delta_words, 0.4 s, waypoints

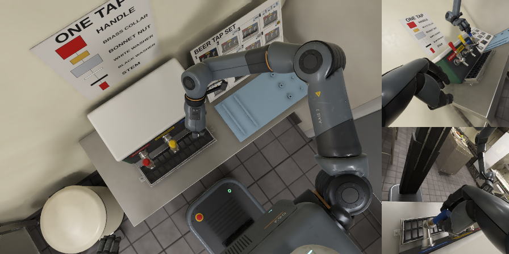R 28 1049 210, 0 100 1, -4 1 -100, 17, tips 17 30 123, 25 64 125, 6 62 123, -13 40 64. L -260 1131 -201, 6 84 53, -6 54 -84, 22, tips 17 -27 123, 25 -66 124, 6 -66 125, -14 -66 121. Base. Camera 2107, 0 98 19, 100 0 0

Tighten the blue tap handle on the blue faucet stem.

R right 1 up 1 near 1 cw 50 close 15t502511497i499493498m500497499r500500495 L right 1 up 1 tipaway 0 open 1t500501500i500500500m500500500r500500500 B500500500
